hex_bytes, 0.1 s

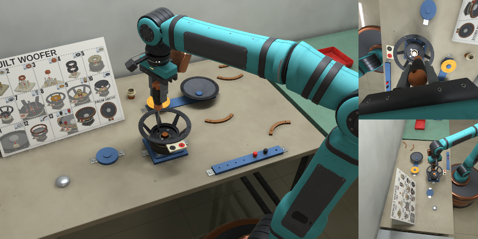R -43 684 887, 0 100 -1, -72 1 70, 33. Camera 901, 2 66 75, 100 -3 0

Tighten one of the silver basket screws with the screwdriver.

8007F980180C809AA4CA0
